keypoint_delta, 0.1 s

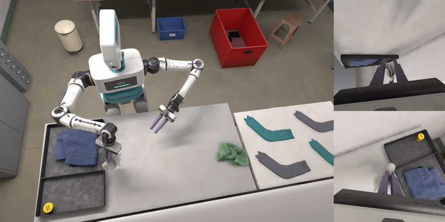R -264 1169 266, -16 93 -34, -92 -2 39, 9. L -4 1253 491, -59 50 -63, 70 -7 -71, 30. Base. Camera 1429, 6 89 45, 100 -7 0

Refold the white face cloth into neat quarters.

R523499513493500503502501502 L498509490488487499484485508
